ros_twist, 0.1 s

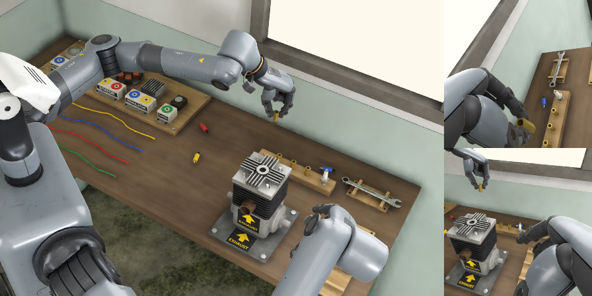R 514 -276 280, -27 49 -83, 88 48 0, 71, tips 16 -13 122, 29 105 124, 6 44 75, -13 40 66. L 665 78 258, 0 0 -100, -97 26 0, 0, tips 16 -34 124, 24 -57 125, 6 -45 63, -14 -42 56. Base. Camera 13 -780 1219, 35 60 -72, 87 -48 2

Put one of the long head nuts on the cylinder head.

right_twist: {linear: {x: 0.000, y: 0.000, z: 0.000}, angular: {x: 0.00, y: 0.00, z: 0.00}}
right_gripper: {position: 0.071}
right_thumb: {thumb_x: 0.000, thumb_y: 0.000, thumb_z: 0.000}
right_index: {index_x: 0.000, index_y: 0.000, index_z: 0.000}
right_middle: {middle_x: 0.000, middle_y: 0.000, middle_z: 0.000}
right_ring: {ring_x: 0.000, ring_y: 0.000, ring_z: 0.000}
left_twist: {linear: {x: -0.050, y: -0.101, z: 0.001}, angular: {x: 0.00, y: -0.02, z: 0.74}}
left_gripper: {position: 0.000}
left_thumb: {thumb_x: 0.000, thumb_y: 0.000, thumb_z: 0.000}
left_index: {index_x: 0.000, index_y: 0.000, index_z: 0.000}
left_middle: {middle_x: 0.000, middle_y: 0.000, middle_z: 0.000}
left_ring: {ring_x: 0.000, ring_y: 0.000, ring_z: 0.000}
cmd_vel: {linear: {x: 0.000, y: 0.000}, angular: {z: 0.00}}
